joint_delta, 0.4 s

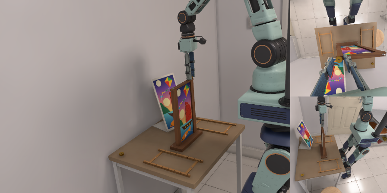R joints 17 13 6 116 -1 50 160, 429 -79 340, 0 1 -100, -18 98 0, 39. Torso joints 418. Base. Camera -257 1105 703, 61 -72 -32, -78 -61 -12

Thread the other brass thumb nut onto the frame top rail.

R500484504485502531474501 B500500500
